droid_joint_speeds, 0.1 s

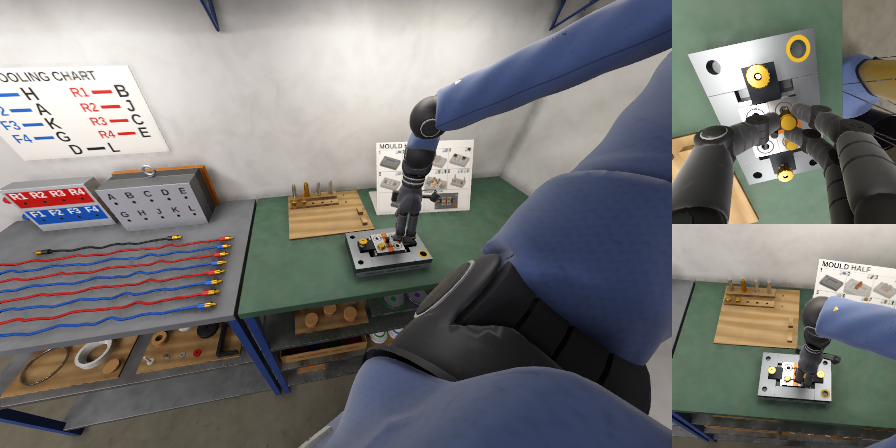R joints 16 125 -35 135 -55 19 -7, 358 -588 108, -5 9 -99, -65 75 10, 7, tips 0 -15 175, 15 17 178, -15 11 176. Torso joints 663. Base. Head -44 40. Camera 112 -66 608, 55 -52 -65, -69 -72 0

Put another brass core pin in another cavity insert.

[0.00, 0.01, 0.01, 0.01, 0.00, 0.00, 0.01, 1.00, 0.000, -0.055, 0.046, 0.000, 0.041, 0.021, 0.000, 0.050, 0.030, 0.000, 0.000, 0.000, 0.00, 0.00, 0.00]
